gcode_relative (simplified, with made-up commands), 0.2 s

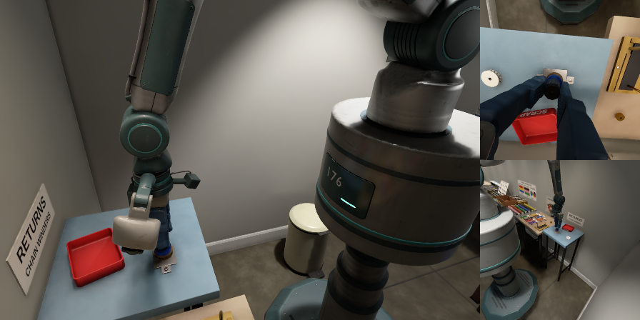R 547 -77 64, 0 0 -100, 28 96 0, 24. Base. Camera 580 373 496, -36 -80 -49, -92 40 3

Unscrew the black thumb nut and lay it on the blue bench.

G91 G1 X-5.3 Y-0.5 Z-0.1 A0.0 B0.1 C24.5 S12.4
